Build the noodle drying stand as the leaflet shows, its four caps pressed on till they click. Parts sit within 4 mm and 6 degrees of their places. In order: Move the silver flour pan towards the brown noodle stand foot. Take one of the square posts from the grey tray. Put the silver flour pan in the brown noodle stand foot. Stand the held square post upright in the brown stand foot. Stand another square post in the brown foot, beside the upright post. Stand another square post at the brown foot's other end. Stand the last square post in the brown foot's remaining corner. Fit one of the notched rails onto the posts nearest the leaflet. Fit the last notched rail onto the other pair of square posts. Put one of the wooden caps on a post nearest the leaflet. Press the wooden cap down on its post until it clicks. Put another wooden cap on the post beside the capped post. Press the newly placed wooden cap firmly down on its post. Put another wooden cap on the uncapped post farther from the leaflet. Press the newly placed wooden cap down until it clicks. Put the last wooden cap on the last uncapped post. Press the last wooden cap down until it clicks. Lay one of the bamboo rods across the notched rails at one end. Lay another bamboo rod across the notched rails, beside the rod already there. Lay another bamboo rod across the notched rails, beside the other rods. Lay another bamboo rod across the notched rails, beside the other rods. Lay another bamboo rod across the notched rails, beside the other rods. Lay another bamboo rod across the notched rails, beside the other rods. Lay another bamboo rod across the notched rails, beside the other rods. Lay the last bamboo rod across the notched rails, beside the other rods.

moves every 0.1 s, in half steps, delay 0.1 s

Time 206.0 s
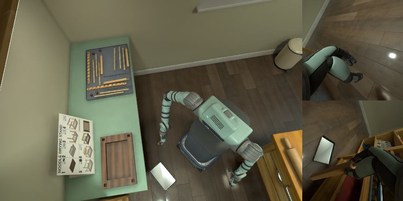C565 R493957348466594495513499401011t515529605i519555608m503548604e513865425 L650984262505598520525480595032t513483604i518440605m503437605e671874309

B502504511
B502505512
B503505513
B503505514
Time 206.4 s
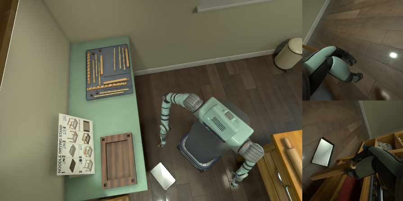C565 R494957343467594494516499401011t515529605i519555608m503548604e512865420 L653984261504598520522480596032t513483604i518440605m503437605e673874309

B503505515
B503506516
B503506516
B504506517
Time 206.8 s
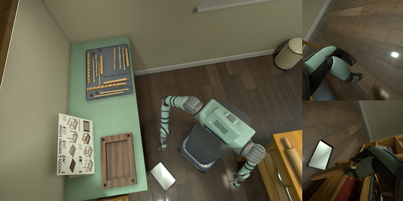C565 R495957335467594492521499402011t515529605i519555608m503548604e509865412 L658984261503598520517480596032t513483604i518440605m503437605e676874310

B504506517
B503506517
B503507517
B504507517
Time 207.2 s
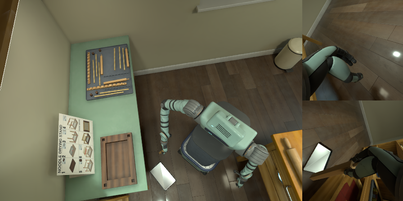C565 R497957326467594490526499403011t515529605i519555608m503548604e507865404 L664984260502598520512480597032t513483604i518440605m503437605e679874310

B504506517
B503506517
B503506516
B503506516
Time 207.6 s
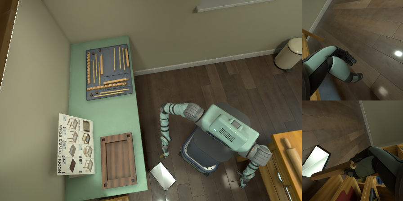C565 R500957317468594489531499405011t515529605i519555608m503548604e505865395 L670984260501598520507480598032t513483604i518440605m503437605e682874311

B503506515
B503505514
B503505513
B503505512
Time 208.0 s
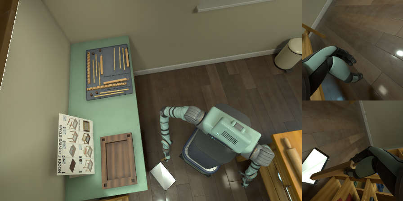C565 R502957309468594487535499406011t515529605i519555608m503548604e504865388 L675984260500598520502480598032t513483604i518440605m503437605e685874312

B502504511
B502503510
B502503509
B501503507
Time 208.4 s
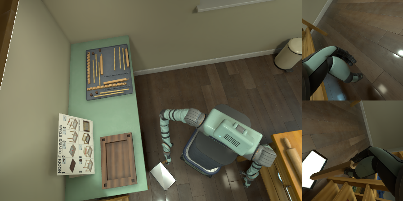C565 R504957303469594486538499408011t515529605i519555608m503548604e504865382 L678984261499598520499480598032t513483604i518440605m503437605e687874312

B501502506
B501501504
B501501503
hold
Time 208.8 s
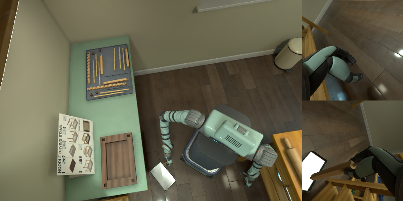C565 R506957300469594486540499408011t515529605i519555608m503548604e503865379 L680984261499598520497480598032t513483604i518440605m503437605e688874313

hold
hold
hold
hold
hold
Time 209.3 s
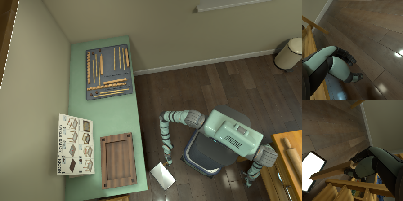C565 R506957300469594485540499409011t515529605i519555608m503548604e503865379 L681984261499598520497480598032t513483604i518440605m503437605e688874313

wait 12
R500498502 L500500502
R502508502e500512500 L502508502e498510500
R502524504e498526500 L502520504e496522500
R502536504502500500500e498540502 L502534504502500500500e494534501
R502544502e500548502 L502544502e492542497
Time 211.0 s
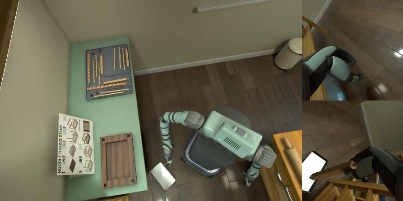C565 R506962301469594486540499409011t515529605i519555608m503548604e504867379 L681988262499598521497479598032t513483604i518440605m503437605e687876313

R502550502e500552500 L502550504e491546493
R502542502500500500500e498548504 L502542504500500500500e494542497
R500536502e497544506 L502536502e496538500
R500536502e496544504 L500536502e496538500
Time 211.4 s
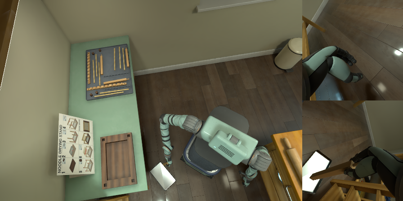C565 R506973301470594487540500409011t515529605i519555608m503548604e503878379 L681998262500598522497478598032t513483604i518440605m503437605e685886311

R500536500e496546504 L500538502e496540498
R502536500e496546504 L500538500e498540498
R502538500e496548504 L500540500e498540496
R500536500e496546504 L502538500e498540498
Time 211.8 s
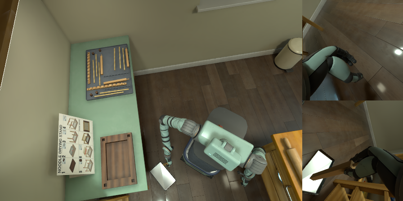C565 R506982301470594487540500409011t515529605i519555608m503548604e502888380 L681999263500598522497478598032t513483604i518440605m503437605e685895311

R500534500e496546504 L500536498e496540498
R500534498e498546504 L500536498e496540498
R498534498498500500500e498546504 L498536496e496540496
R498526498e497540506 L498530496498500500500e498534500
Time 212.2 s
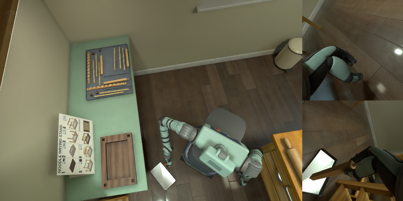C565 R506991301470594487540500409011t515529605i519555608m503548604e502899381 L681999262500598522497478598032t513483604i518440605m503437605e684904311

R498512496498500502500e495532509 L495518494e501526506
R498500496 L495506494498500502500
R500496498498500500500 L500498498498500502500
hold
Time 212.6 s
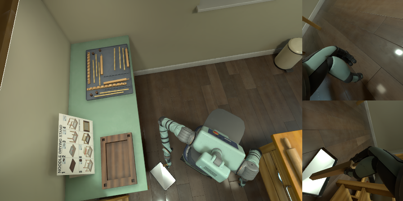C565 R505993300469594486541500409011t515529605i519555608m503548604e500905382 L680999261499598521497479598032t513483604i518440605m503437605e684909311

hold
hold
R504508496498498496500
R505518491495496492500 L500500502
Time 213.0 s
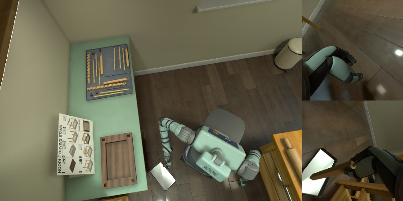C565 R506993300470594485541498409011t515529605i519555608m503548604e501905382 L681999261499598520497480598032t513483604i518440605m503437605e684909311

R507526487495496488500
R508530483494496484500
R508530481492494485500
R508530481493494487500
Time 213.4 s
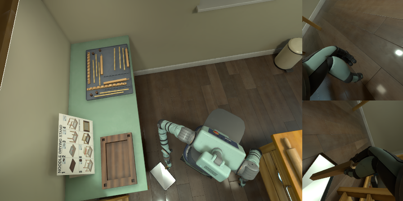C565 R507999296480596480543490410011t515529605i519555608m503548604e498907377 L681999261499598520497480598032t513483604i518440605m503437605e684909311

R506526483495494486500
R505520487495496488500
R504510496497498494500
R502500500
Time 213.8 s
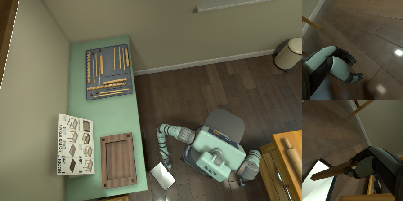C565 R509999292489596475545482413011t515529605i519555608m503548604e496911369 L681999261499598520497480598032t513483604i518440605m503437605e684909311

hold
hold
R503514512
R506532521
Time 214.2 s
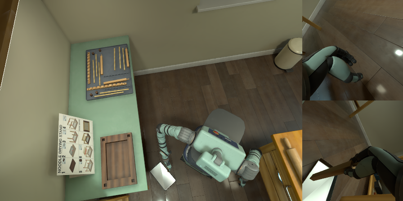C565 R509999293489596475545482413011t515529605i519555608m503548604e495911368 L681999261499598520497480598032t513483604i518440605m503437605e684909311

R506536516
R501534506
R500526502
R500518500
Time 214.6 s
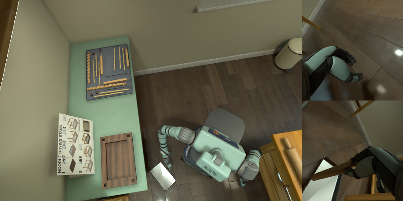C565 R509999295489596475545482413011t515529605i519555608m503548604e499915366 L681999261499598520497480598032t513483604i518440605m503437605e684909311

R500512500
R498508498502500500500
R485504487505500493500
R469504473511500489500t498496500m501508503
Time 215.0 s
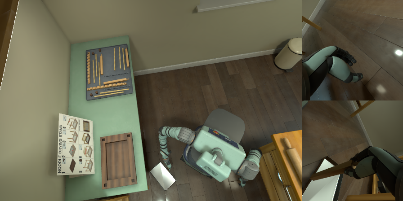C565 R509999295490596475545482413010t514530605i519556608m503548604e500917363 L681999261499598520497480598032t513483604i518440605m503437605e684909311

R458508464515500486500t498493500m502512504
R452510463515500484500t498492499m503515504
R452508463514500482500t500499498m501505501
R459508468515500484500t502508498m499496499
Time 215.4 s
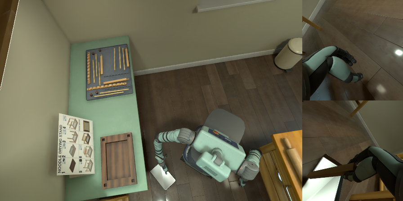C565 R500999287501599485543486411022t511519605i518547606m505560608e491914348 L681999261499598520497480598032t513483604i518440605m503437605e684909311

R474506480509500491500t503516497m498492498
R491502493
R502500502502500500500
R507498505t503511498i499491497m500498499
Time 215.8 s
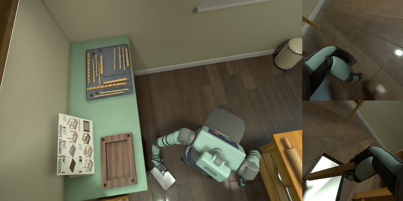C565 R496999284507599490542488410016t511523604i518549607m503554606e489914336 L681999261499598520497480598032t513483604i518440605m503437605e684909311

R509500507i499489497
R511502509t502509498
R513500513498500502500
R515498513
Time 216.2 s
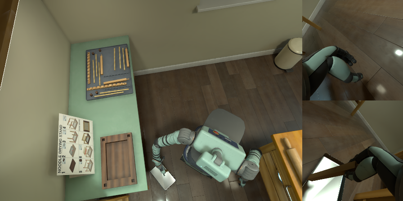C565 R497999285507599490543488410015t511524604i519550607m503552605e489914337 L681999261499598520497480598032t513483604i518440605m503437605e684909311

R511498509498500502500t504508498
hold
hold
hold
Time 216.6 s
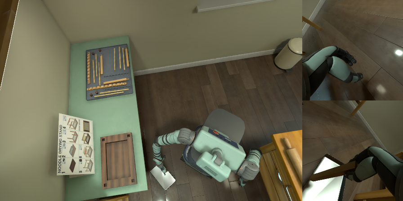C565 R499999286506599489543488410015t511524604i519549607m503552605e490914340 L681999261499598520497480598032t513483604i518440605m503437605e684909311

R502498500
R500496500502502498500 L500498500
R493494495508512495500
R489492489514524495500
R486496485519532492500
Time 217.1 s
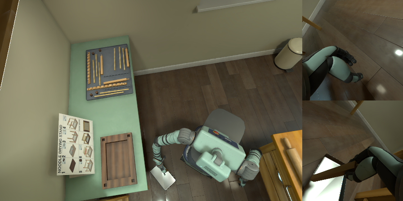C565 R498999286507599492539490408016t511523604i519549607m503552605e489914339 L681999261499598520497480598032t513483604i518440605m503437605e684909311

R484502485519532492500
R487504487518528496500
R491502491514522499500
R496500496508512499500
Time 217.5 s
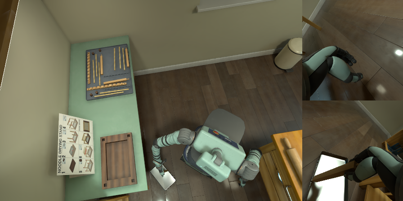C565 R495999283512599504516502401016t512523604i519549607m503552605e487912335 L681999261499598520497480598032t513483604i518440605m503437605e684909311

R500498498502504500500
hold
R500496502
hold
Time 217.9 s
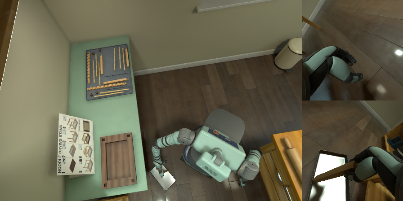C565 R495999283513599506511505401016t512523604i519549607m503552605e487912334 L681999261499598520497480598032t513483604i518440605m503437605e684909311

R504490502498500502500
R511484505496500502500
R526480516493500507500
R539478528487500513500
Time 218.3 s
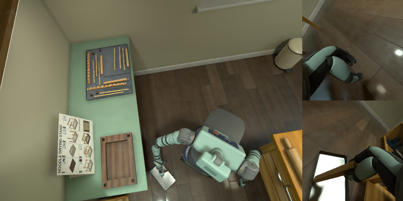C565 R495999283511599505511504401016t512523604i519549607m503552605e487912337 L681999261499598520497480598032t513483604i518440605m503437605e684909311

R542480536482500520500
R542488538482500522500
R540496536482500520500
R533500531484500518500
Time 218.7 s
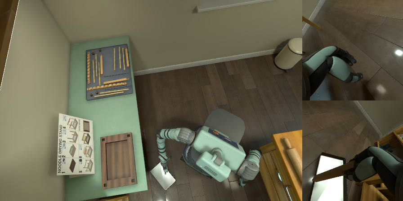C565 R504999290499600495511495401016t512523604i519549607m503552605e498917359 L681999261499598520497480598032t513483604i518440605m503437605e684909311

R520500520491502511500
hold
hold
hold
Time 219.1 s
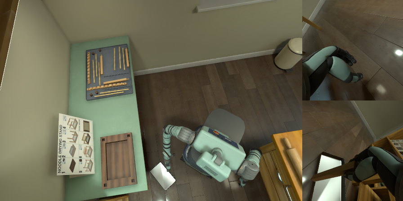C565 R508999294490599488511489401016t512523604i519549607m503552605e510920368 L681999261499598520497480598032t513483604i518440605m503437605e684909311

hold
hold
R498498498
R493500495
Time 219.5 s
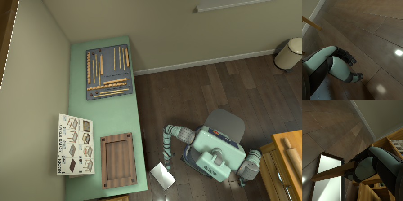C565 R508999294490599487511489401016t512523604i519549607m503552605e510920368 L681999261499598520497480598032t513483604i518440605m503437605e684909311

R491500493
R491502493
R496504496
R500504498
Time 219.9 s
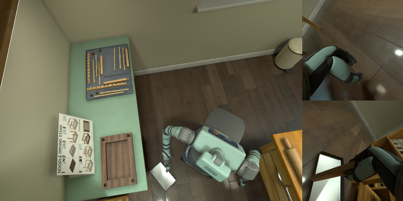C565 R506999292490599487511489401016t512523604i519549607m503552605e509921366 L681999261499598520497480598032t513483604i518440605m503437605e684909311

R500506500
R500508500
R502512502
R500512502
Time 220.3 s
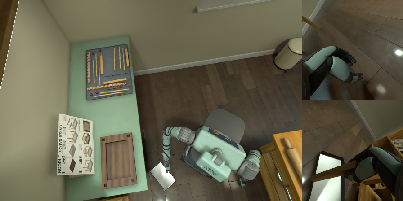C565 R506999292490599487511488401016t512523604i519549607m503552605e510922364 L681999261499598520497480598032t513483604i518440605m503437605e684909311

R500512502
R502512502
hold
R500500500
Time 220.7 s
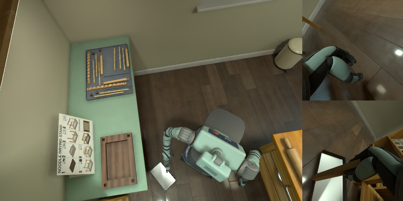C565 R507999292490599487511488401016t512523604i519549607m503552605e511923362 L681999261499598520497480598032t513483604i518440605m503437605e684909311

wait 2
R500502500
R500504498
R495504492504500496500
R487502487507500491500
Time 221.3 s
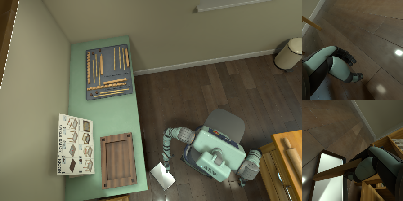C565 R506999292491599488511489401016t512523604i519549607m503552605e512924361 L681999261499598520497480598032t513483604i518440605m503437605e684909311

R480502484511498487500
R476504480514500482500
R472506479514500482500
R472508481514500482500
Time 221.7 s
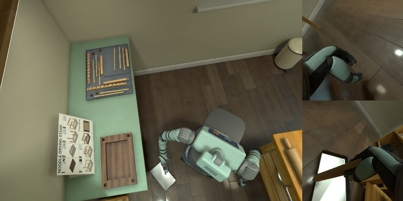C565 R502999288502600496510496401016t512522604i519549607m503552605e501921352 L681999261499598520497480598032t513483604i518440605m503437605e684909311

R478510482514500482500
R478508484513500487500
R481506488511500489500
R485504489509500491500
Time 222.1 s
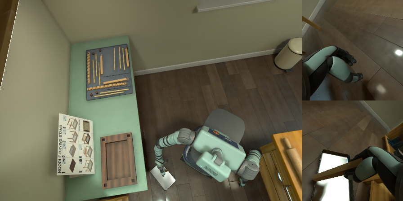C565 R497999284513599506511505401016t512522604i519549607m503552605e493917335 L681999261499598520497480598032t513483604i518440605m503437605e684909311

R491502495
hold
hold
R502502502
R502504502
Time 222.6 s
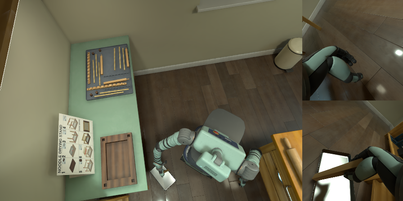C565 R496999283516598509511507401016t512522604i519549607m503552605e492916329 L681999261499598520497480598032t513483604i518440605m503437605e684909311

R504506504
R505508506
hold
hold
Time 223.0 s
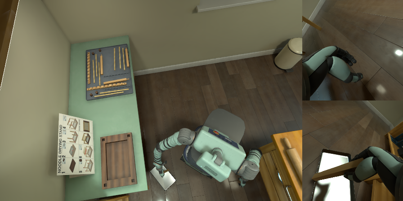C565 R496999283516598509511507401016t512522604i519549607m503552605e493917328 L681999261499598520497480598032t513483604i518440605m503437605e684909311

R507508505
R509510505
R511510507
R511508511
